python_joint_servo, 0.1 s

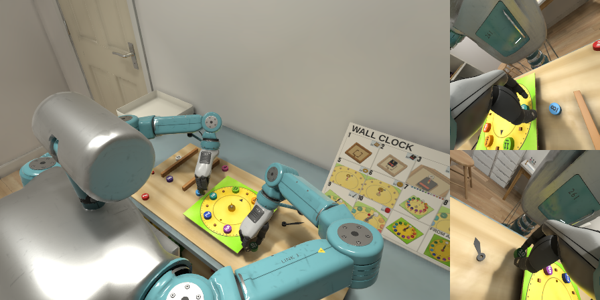R joints 101 35 -103 99 124 -86 -106, 396 -150 62, 1 0 -100, -96 27 -1, 10, tips 15 29 124, 15 64 125, 7 44 63. L joints 89 25 -80 76 114 -99 -98, 472 108 77, 1 0 -100, 88 47 1, 19, tips 15 -23 124, 15 -71 125, 6 -43 74. Torso joints 228. Base. Camera -8 -421 801, 58 52 -62, 64 -77 -4
right.servo_j([1.771, 0.618, -1.793, 1.722, 2.165, -1.509, -1.854])
right.gripper.move(0.010)
right.move_thumb(0.015, 0.029, 0.124)
right.move_index(0.015, 0.064, 0.125)
right.move_middle(0.007, 0.044, 0.063)
left.servo_j([1.551, 0.428, -1.389, 1.331, 1.988, -1.722, -1.714])
left.gripper.move(0.019)
left.move_thumb(0.015, -0.023, 0.124)
left.move_index(0.015, -0.071, 0.125)
left.move_middle(0.006, -0.043, 0.074)
torso.move(0.228)
base.move(0.000, 0.000, 0.000)

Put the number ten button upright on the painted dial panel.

right.servo_j([1.804, 0.634, -1.782, 1.715, 2.223, -1.305, -1.536])
right.gripper.move(0.000)
right.move_thumb(0.017, 0.042, 0.120)
right.move_index(0.017, 0.050, 0.121)
right.move_middle(0.007, 0.045, 0.063)
left.servo_j([1.550, 0.564, -1.375, 1.398, 2.008, -1.766, -1.759])
torso.move(0.226)
